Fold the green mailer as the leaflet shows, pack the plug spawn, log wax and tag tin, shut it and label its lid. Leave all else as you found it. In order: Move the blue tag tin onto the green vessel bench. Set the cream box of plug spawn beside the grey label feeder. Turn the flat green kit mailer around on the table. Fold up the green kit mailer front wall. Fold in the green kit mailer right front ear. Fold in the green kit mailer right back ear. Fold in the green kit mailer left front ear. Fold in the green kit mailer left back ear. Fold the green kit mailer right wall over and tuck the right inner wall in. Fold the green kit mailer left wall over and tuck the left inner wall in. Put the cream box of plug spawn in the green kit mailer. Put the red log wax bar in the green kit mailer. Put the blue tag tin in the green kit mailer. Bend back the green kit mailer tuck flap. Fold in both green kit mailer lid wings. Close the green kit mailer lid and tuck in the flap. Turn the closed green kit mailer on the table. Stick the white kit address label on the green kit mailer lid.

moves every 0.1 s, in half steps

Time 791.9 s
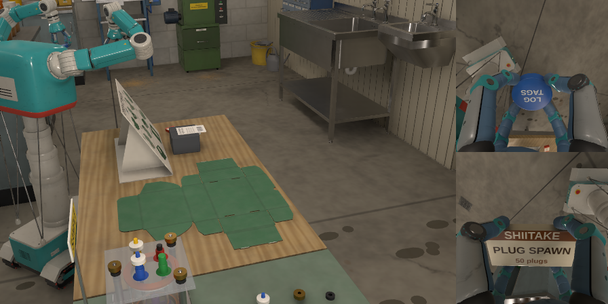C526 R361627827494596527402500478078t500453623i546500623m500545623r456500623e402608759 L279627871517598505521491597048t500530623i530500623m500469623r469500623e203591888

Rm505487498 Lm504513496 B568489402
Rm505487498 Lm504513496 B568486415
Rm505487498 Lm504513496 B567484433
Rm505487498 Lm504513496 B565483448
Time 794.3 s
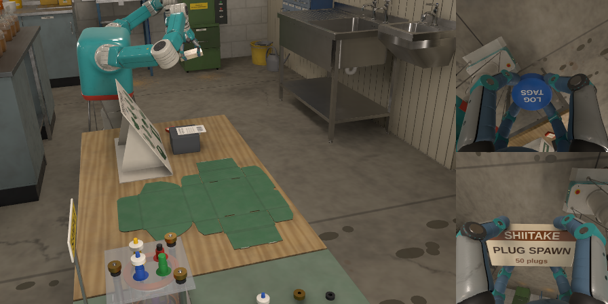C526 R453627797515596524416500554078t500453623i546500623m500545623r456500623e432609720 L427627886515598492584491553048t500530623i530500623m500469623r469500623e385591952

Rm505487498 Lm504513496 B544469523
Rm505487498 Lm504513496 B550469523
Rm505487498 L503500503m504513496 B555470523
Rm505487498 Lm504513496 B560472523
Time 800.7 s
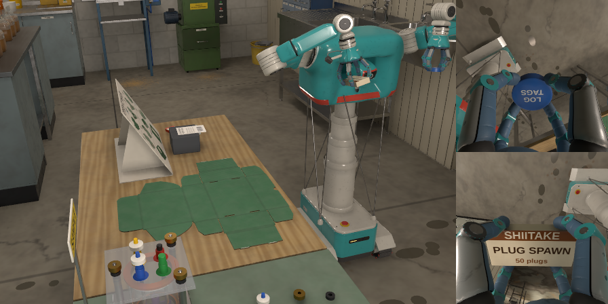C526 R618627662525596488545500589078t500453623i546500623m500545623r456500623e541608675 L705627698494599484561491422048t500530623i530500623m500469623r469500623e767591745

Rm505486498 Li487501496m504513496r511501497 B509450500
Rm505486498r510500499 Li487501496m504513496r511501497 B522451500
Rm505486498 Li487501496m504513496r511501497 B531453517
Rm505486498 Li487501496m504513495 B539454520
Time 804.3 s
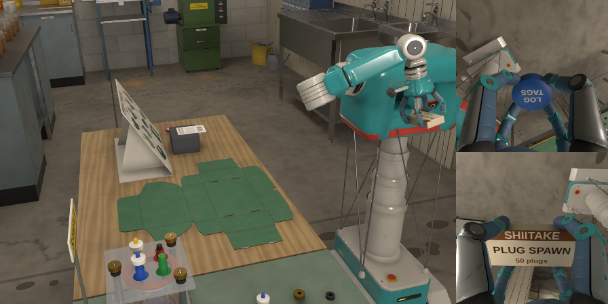C526 R640627562524596486550500587078t500453623i546500623m500545623r456500623e562608579 L728627592492598484557491418048t500530623i530500623m500469622r468500622e793591633

Ri485501498m505486498 L497498499i487501496m505513496r511501497 B512496457
Rm505486498 Li487501496m505513496r511501497 B514495452
Rm505486498 Li487501496m505513496r511501497 B516493448
R498498501i486501498m505486498 Li487501496m505513496r511501497 B518491445
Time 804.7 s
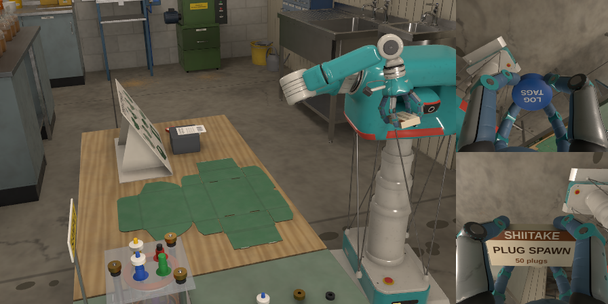C526 R622627562521596482566500576078t500453623i546500623m500545623r456500623e549608593 L714627575489598486540491409048t500530623i530500623m500469622r468500622e786591605

Rm505486498 Li487501496m505513496r511501497 B519489444
Rm505486498 Li487501496m505513496r511501497 B520487444
Ri486501499m505486498 Li487501496m505513496r511501497 B522484444
Rm505486498 Li487501496m505513496r511501497 B523482443
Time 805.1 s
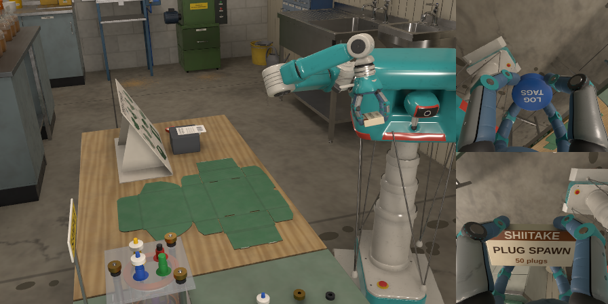C526 R601627566516596478581500559078t500453623i545500623m500545623r456500623e537608613 L694627558487598489518491402048t500530623i530500623m500469622r468500622e770591571

Rm505486498 L497498499i487501496m505512496r511501497 B524480440
Ri485501498m505486498 Li487501496m505512496r511501497 B525478440
Rm505486498 Li487501496m505512496r511501497 B526475442
Rm505486498 Li487501496m505513496r511501497 B525473443
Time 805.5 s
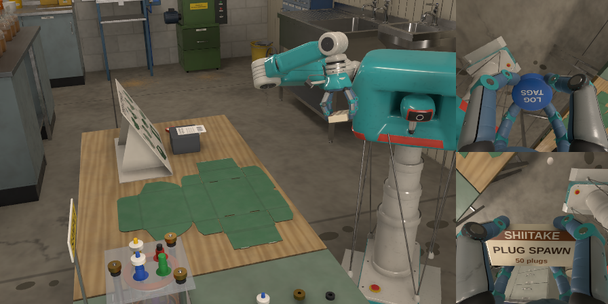C526 R580627575511596474593500538078t500453623i546500623m500545623r456500623e529608635 L668627544484598492495491401048t500530623i530500623m500469622r468500622e745591539

Ri486501498m505486498r510501499 Li487501496m505513496r511501497 B524471446
Rm505486498r510501499 Li487501496m505513497r511501497 B523469451
Rm505486498r510501499 Li487501496m505512497r511501497 B521467456
Rm505486498r510501499 Li487501496m505512496r511501497 B519465460
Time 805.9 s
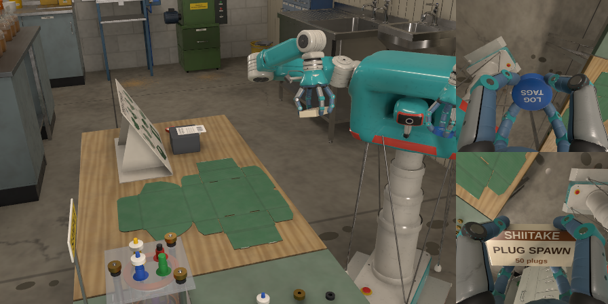C526 R563627585505596473599500517078t500453623i545500623m500545623r456500623e526608656 L642627537483598496473491404048t500530623i530500623m500469623r468500622e717591515

R501496502m505486498r510501499 Li487501496m505513496r511501497 B517463467
Rm505486498r510501499 Li487501496m505513496r511501497 B515461474
Rm505486498r510501499 L501498502i487501496m505513496r511501497 B512460482
Rm505486498r510501499 Li487501496m505513496r511501497 B510458490
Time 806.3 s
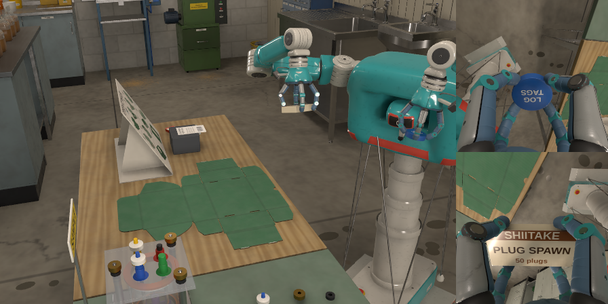C526 R552627594501596472600500502078t500453623i545500623m500545623r456500623e527608669 L623627534483598498459491409048t500530623i530500623m500469623r468500622e694591502

R503496501m505486498r510501499 Li487501496m505512496r511501497 B507457498
Rm505486498r510501499 Li487501496m505512496r511501497 B504456506
Rm505486498r510501499 L505496502i487501496m505513496r511501497
Rm505486498r510501499 Li487501496m505513496r511501497
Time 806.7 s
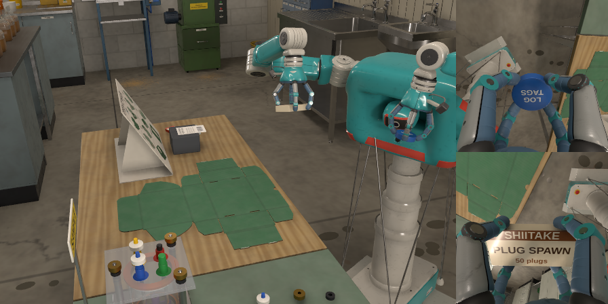C526 R549627595500596472600500500078t500453623i545500623m500545623r456500623e526608670 L619627533483598499457491410048t500530623i530500623m500469623r468500622e689591499

Rm505486498r510501499 Li487501496m505512496r511501497
Rm505486498r510501499 Li487501496m505512496r511501497
Rm505486498r510501499 Li487501496m505512496r511501497
Rm505486498r510501499 Li487501496m505512496r511501497
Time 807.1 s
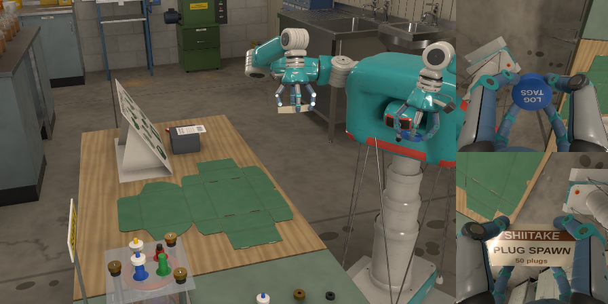C526 R550627593501596472600500501078t500453623i545500623m500545623r456500623e525608668 L621627533483598498459491409048t500530623i530500623m500469622r468500622e692591499

Rm505486498r510501499 Li487501496m505512497r511501497
Rm505486498r510501499 Li487501496m505512497r511501497
Rm505486498r510501499 Li487501496m505512497r511501497
Rm505486498r510501499 Li487501496m505513496r511501497
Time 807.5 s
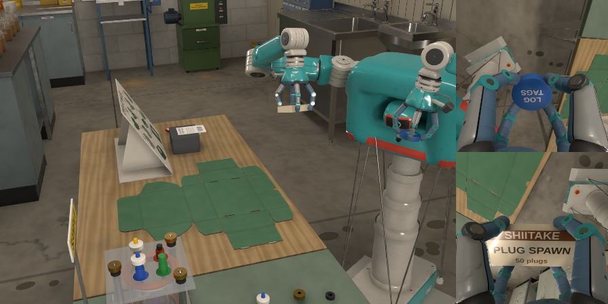C526 R550627594500596472600500501078t500453623i545500623m500545623r456500623e525608669 L621627533482598498458491410048t500530623i530500623m500469623r468500622e691591499

Rm505486498r510501499 Li487501496m505513496r511501497 B500500499
Rm505486498r510501499 Li487501496m505513496r511501497 B500500494
Rm505486498r510501499 Li487501496m505513496r511501497 B500500480
Rm505486498r510501499 Li487501496m505513496r511501497 B500500466
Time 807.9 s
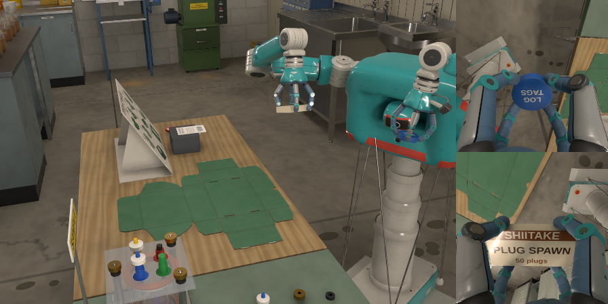C526 R549627595500596472600500498078t500453623i545500623m500545623r456500623e526608671 L618627533482598499456491411048t500530623i530500623m500469623r468500622e688591498

R502496506m505486498r510501499 Li487501496m505513496r511501497 B501498457
Rm505486498r510501499 L498498501i487501496m505513496r511501497 B502497447
R498498501m505486498r510501499 Li487501496m505513496r511501497 B502495438
Rm505486498r510501499 Li487501496m505513496r511501497 B502493434
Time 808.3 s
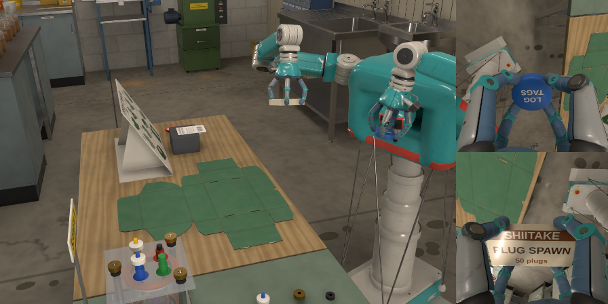C526 R545627609496596473599500485078t500453623i545500623m500545623r456500623e535608690 L605627538482598501444491417048t500530623i530500623m500469623r468500622e665591493

R501496502m505486498r510501499 Li487501496m505513496r511501497 B503491433
Rm505486498r510501499 Li487501496m505513496r511501497 B503488435
Rm505486498r510501499 L498498501i487501496m505513496r511501497 B502486440
Rm505486498r510501499 Li487501496m505513496r511501497 B501483446
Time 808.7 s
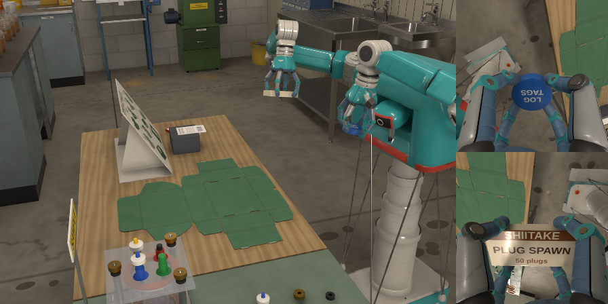C526 R542627632490596474593500463078t500453623i545500623m500545623r456500623e550608713 L585627549483598505427491432048t500530623i530500623m500469623r468500622e634591491

Rm505486498r510501499 Li487501496m505513496r511501497 B500480453
Ri486501498m505486498r510501499 Li487501496m505513496r511501497 B500478463
Ri486501498m505486498r510501499 Li487501496m505513496r511501497 B499476473
Rm505486498r510501499 Li487501496m505513496r511501497 B498475486
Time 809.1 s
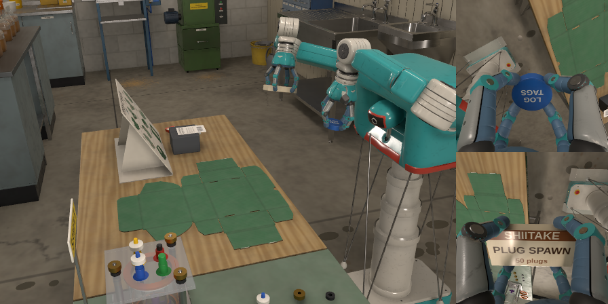C526 R543627646487596476587500450078t500453623i545500623m500545623r456500623e560608723 L574627558484598507418491443048t500530623i530500623m500469623r468500622e618591493

R504496499m505486498r510501499 L506496498i487501496m505513496r511501497 B500474492
Rm505486498r510501499 Li487501496m505513496r511501497 B510474494
Rm505486498r510501499 Li487501496m505513496r511501497 B525474504
Rm505486498r510501499 Li487501496m505513496r511501497 B539475520
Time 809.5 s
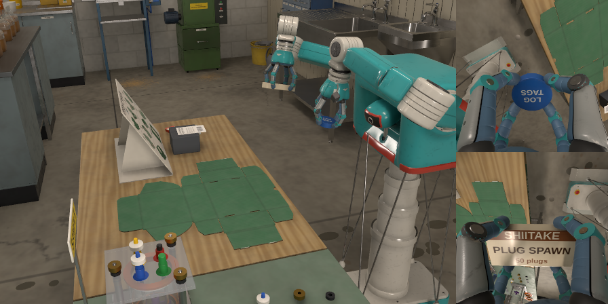C526 R540627651485596476584500446078t500453623i545500623m500545623r456500623e559608726 L567626561484598508416491447048t500530623i530500623m500469623r468500622e607591494

R493502492m505486498r510501499 Li486501496m505513496r511501497 B549477525
R499498496m505486498r510501499 Li486501496m505513496r511501497 B556478528
Ri486501498m505486498r510501499 Li487501496m505513496r511501497 B560479530
Ri486501498m505486498r510501499 L502498499i487501496m505513496r511501497 B559480533
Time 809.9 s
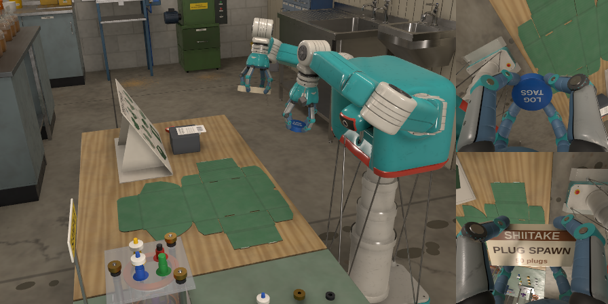C526 R516627645485596476585500447078t500453623i545500623m500545623r456500623e536608721 L544627556484598508416491446048t500530623i530500623m500469623r468500622e584591489

Ri486501498m505486498r510501499 Li487501496m505513496r511501497 B554482534
Rm505486498r510501499 Li487501496m505513496r511501497 B545483532
Rm505486498r510501499 Li487501496m505513496r511501497 B532483530
Rm505486498r510501499 Li487501496m505513496r511501497 B518484529
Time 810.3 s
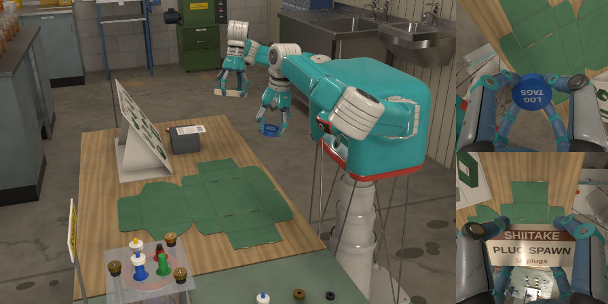C526 R497627639486596476585499448078t500453623i545500623m500545623r456500623e517608716 L526627550485598508417492445048t500530623i530500623m500469623r468500622e568591484

Rm505486498r510501499 Li487501496m505513496r511501497
Rm505486498r510501499 Li487501496m505513496r511501497
R504496501i486501498m505486498r510501499 Li487501496m505513496r511501497
Ri486501498m505486498r510501499 Li487501496m505513496r511501497
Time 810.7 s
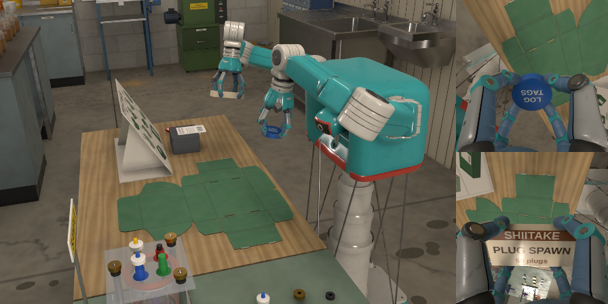C526 R495627634487596476588500452078t500453623i545500623m500545623r456500623e510608711 L528627546484598507420491441048t500530623i530500623m500469623r468500622e573591483

R500498500i486501498m505486498r510501499 L498498501i487501496m505513496r511501497
Rm505486498r510501499 Li487501496m505513496r511501497
Rm505486498r510501499 Li487501496m505512496r511501497
Ri486501498m505486498r510501499 Li487501496m505512496r511501497
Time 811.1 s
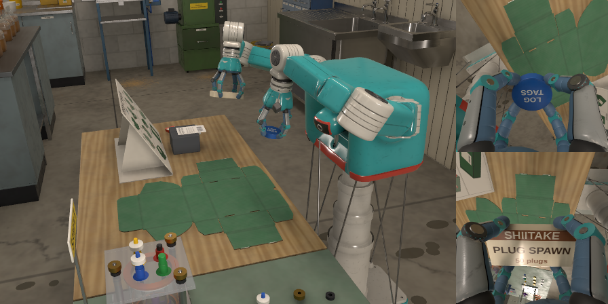C526 R495627634487596475588500452078t500453623i545500623m500545623r456500623e510608711 L528627546484598507420491441048t500530623i530500623m500469623r468500622e573591483

Ri486501498m505486498r510501499 Li487501495m505512496r511501497
Ri486501498m505486498r510501499 Li487501495m505512496r511501497 B500500500
R501516521504500499500i486501498m505486498r510501499 L512514475497512499500i487501496m505512497r511501497
R499544551508502497500i486501498m505486498r510501499 L528540433495530498500i488501496m505512496r511501497
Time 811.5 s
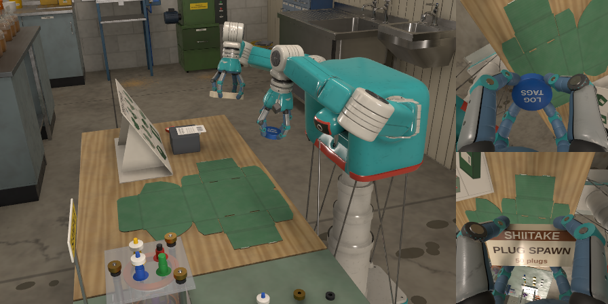C526 R495629635488596476588500452078t500453623i545500623m500545623r456500623e510609712 L528628544485599507418491444048t500530623i530500622m500469622r468500622e574592481

R498562568509502495500i486501499m505486498r510501499 L538556407495542498500i488501496m505512496r511501497
R499564572511502494500i486501499m505486498r510501499 L541560403494546496500i487501496m505512496r511501497
R498566575513502494500i486501498m505486498r510501499 L539560404492546496500i487501496m505512496r511501497
R496568575513502494500i485501498m505486498r510501499 L538560402492546496500i487501496m505512496r511501497
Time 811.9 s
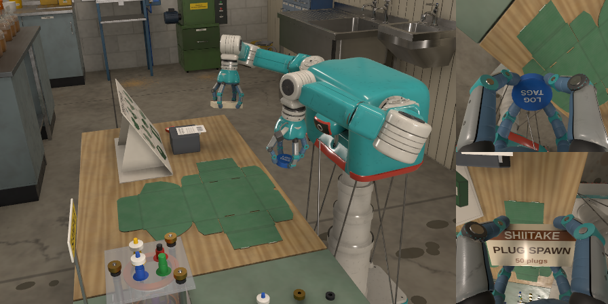C526 R494643651492598484587500451078t500453623i546500623m500545623r456500623e519614725 L536642524490599507404492474048t500530623i530500622m500469622r468500622e592600470

R496566575511500494500i485501498m505486498r510501499 L540560402494546496500i487501496m505512496r511501497
R498566575511500496500i486501498m505486498r510501499 L541560403492548496500i487501496m505512496r511501497
R498566573511502496500i486501498m505486498r510501499 L539560404492548496500i487501496m505512496r511501497
R496566573511502494500i486501498m505486498r510501499 L538560402492546496500i487501496m505512496r511501497
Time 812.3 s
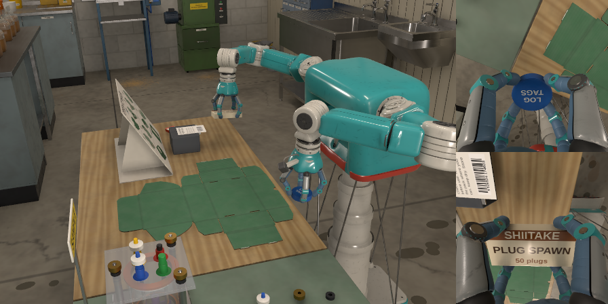C526 R494657665495599491587500450078t500453623i545500623m500545623r456500623e529616736 L544654505494600505400494504048t500530623i530500622m500469622r468500622e611603465

R494570570511502494500i486501498m505486498r510501499 L538560402492546496500i487501496m505512497r511501497
R497574565511502494500i487501498m505486498r510501499 L539562404492546496500i487501496m505512497r511501497
R498572549i487501498m505486498r510501499 L535568412494542496500i487501496m505512497r511501497
R500572530504500499500i486501498m505486498r510501499 L529574424495536498500i487501496m505512496r511501497
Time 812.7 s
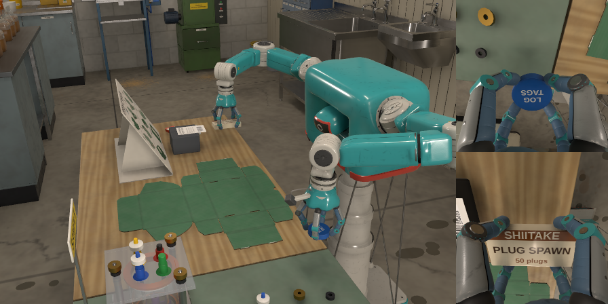C526 R493675681500600498586499449078t500453623i546500623m500545623r456500623e536617741 L553670482499600502408499540048t500530623i530500622m500469622r468500622e623603465

R498566513i486501498m505486498r510501499 L520578449496526499500i487501496m505512496r511501497
R499558504i486501498m505486498r510501499 L511578475497512499500i487501496m505512496r511501497
R500544500i486501499m505486498r510501499 L502566495i487501496m505512496r511501497e485518494
R502532499i486501499m505486498r510501499 L500550500i487501496m505512496r511501497
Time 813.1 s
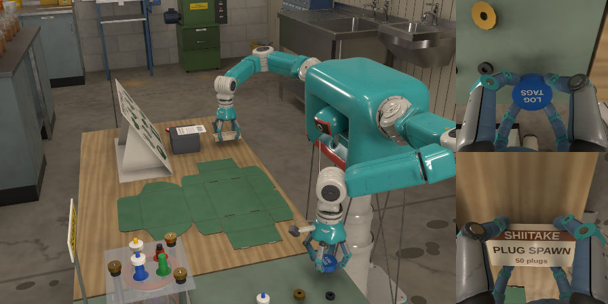C526 R493688683500600500586500449078t500453623i545500623m500545623r456500623e536623741 L556687475501600500414500551048t500530623i530500622m500469622r468500622e623607464

R500524500i486501499m505486498r510501499 L498534501i487501496m505512497r511501497
R502522499i486501498m503486498r509501499 L501530502i488501496m503512497r510501497
R500514500t500503500i493500500m502494500r505500500 L501520502t500496499i494500499m502506499r505500499
Rt500499500i501500500m500501500r499500500 Lt500501500i500500501m500500499r499500500
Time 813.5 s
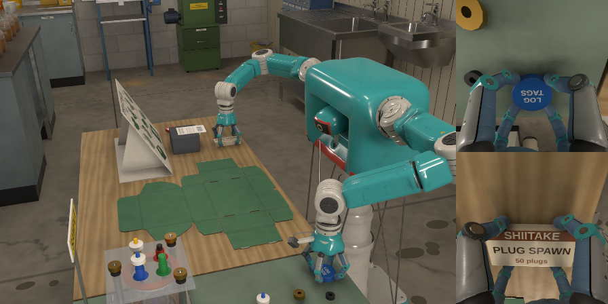C526 R493693683500600500586500449078t500453623i546500623m500545623r456500623e535626741 L556693475500600500414500551048t500530623i530500622m500469622r468500622e621609464

Rt500498500i502500500m500502500r498500500 Lt500502500i502500500m500499500r498500500
Rt500497500i503500500m500502500r497500500 L500502500500502500500t500503500i503500500m500497500r497500500
R502500499t500496500i504500500m500503500r496500500 Lt500504500i504500499m500496500r496500500
Rt500491500i509500500m500510500r490500500 Lt500506500i508500500m500493500r493500500
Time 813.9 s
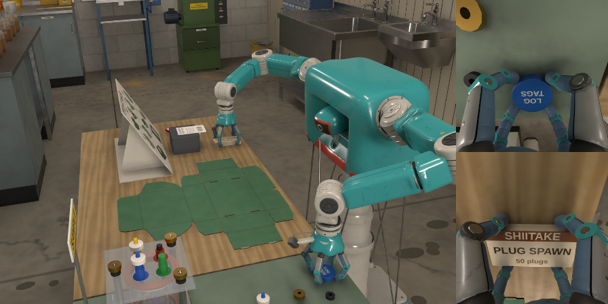C526 R493693683500600500586500449085t500450623i548500623m500548623r453500623e535626741 L556694475500600500414500552054t500533623i533500623m500466622r466500622e620609464

Ri512500500m500512500r489500500 L503498501t500506500i508500500m500492500r492500500
Rt500495500i513500500r492500500 Li505500500m500492501r492500501
Rt500499500i511500499m500504500 Li503500500m500493501r493500501
Ri508500499m500499500
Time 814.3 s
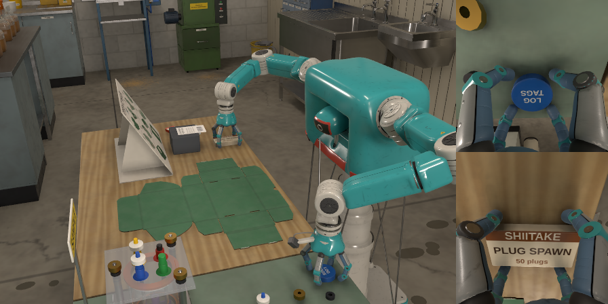C526 R493694683500600500586500449103t500443623i559500623m500559623r443500624e535626741 L556694475500600500414500552067t500539623i539500623m500459623r459500623e621609464

Lm500496501
Ri499500500 Li500500501
Ri495500501 Lm500498501
Lm500499501r499500501
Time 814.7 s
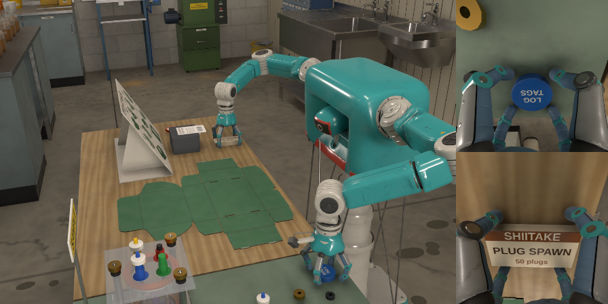C526 R493694683500600500586500449102t500443623i562500623m500558623r443500624e535626741 L556693475500600500414500551069t500539623i540500623m500457623r457500623e621609464

Ri495500501m500498500 Lm500500501r500500501
R500498500 Lr501500501
Ri495500500m500499500 Lr502500500
Ri495500500 Lm500501500
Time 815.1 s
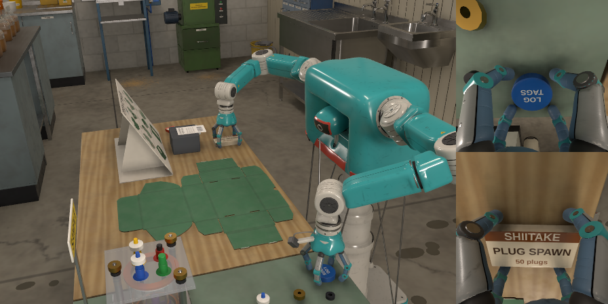C526 R493694683500600500586500449101t500443623i559500623m500557623r443500624e535626741 L556693475500600500414500552069t500539623i539500623m500457624r457500624e620609464

Ri495500500 Lr503500500
Lr503500500
Lm500502500
Lr503500500
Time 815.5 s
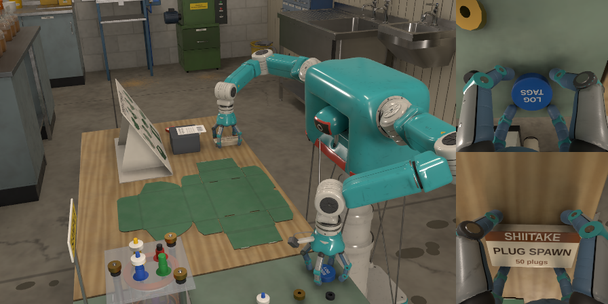C526 R493694683500600500586500449101t500443623i556500623m500557623r443500624e535626741 L556693475500600500414500552068t500539623i539500623m500458624r458500624e620609464

Lm500502499r503500499
Ri498500501 Lr503500499
Lm500502499r503500499
R500480500 L500472500r501500500
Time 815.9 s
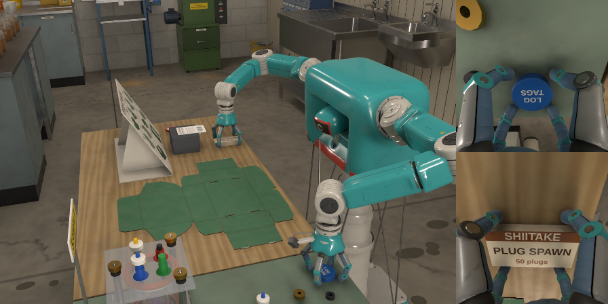C526 R493693683500600500586500449101t500443623i556500623m500557623r443500624e535626741 L556693475500600500414500552066t500539623i539500623m500460623r461500623e621609464

R500450500i499500501 L499430503i499500499m500501500
R506430494i501500500 L475416515498500501500t500491501i490500500m500509501r508500501
R512432481503500501500t500501500i500500499m500499500 L442436533496500499500t500489501i488500500m500511501r512500501
R519452457506500500500t500509500i492500499m500491500r508500499 L411466548495500498500t500488500i489500500m500512500r512500500
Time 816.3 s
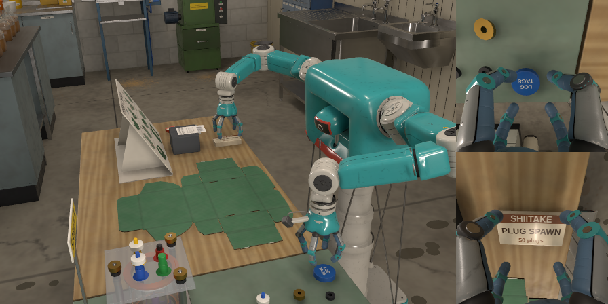C526 R494683682499600500586500449100t500443623i555500624m500557623r443500624e535621741 L552681477500600499414500551059t500535623i535500623m500463623r464500623e618607464

R526476434506502500500t500512500i489500500m500488500r511500500 L392488556493500498500t500495498i493500498m500508498r508500498
R532494421507502502500t500511500i488500500m500488500r511500500 L387498560493500498500t500483493i476500490m500524490r524500490
R536500420507500502500t500507500i488500500m500488500r512500500e439532439 L390500561493500498500t500495499i494500498m500506498r507500498e373536531
R535500418507500502500t500504500i488500500m500488500r512500500e439534432 L390500561491500499500t500488496i484500494m500516494r516500494e376524545
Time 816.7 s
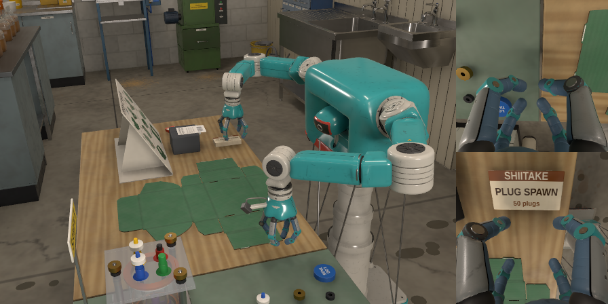C526 R500679665498600506586505449076t500455623i543500623m500544623r454500623e524627731 L526679491502600494414505551022t500519620i516500618m500483618r484500619e592617467

R535500418507500502500t500504500i488500500m500488500r512500500e441538421 L390498561491500499500t500507504i510500505m500491505r490500505
R536502416509500501500t500506500i488500500m500488500r512500500e440520417 L390498561491500499500t500507503r490500504
R536502416509500501500t500512500i489500500m500489500r512500500e441488408 L390500561491500499500
R536500416507500502500t500512500i495500500m500495500r505500500e446468404 L390500561493500498500
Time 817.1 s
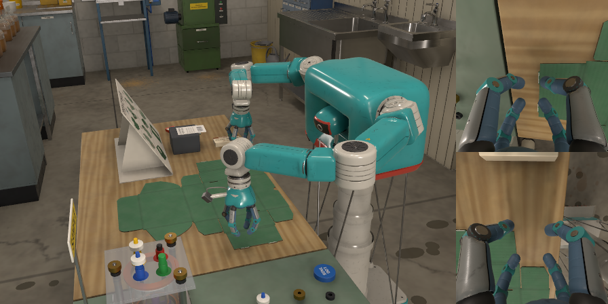C526 R507679647497599513586510450056t500462623i530500623m500531623r468500623e511630713 L502680504504599487414510551035t500525623i524500623m500476623r476500623e566620482

R537500417507500502500t500512500i496500500m500495500r506500500e453472402 L390498561494500500500
R529500442t500505499i492500498m500492498r509500498 L421498546494500500500
R514498474502500499500t500514494i476500490m500476490r525500490 L465498522496500501500
Rt500505499i493500498m500493498r507500498
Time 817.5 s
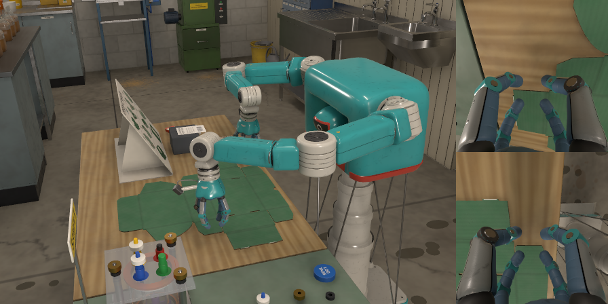C526 R512680634496598517586512450034t500474622i520500621m500521621r479500621e504627697 L485680513505598483414513550038t500526623i525500623m500474623r474500623e551622499

Rt500512496i487500494m500487494r513500494
Rt500495503i513500505m500513505r488500505
hold
hold
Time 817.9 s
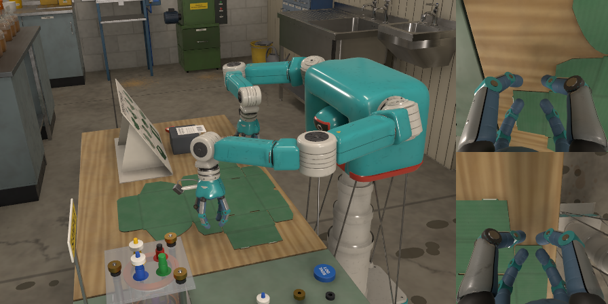C526 R512680634496598517586512450029t500477622i520500621m500520621r480500621e504627697 L485680513504598483414512550038t500526623i525500623m500474623r474500623e551622499

R501498502m500506502
hold
hold
R500502500 L502502499
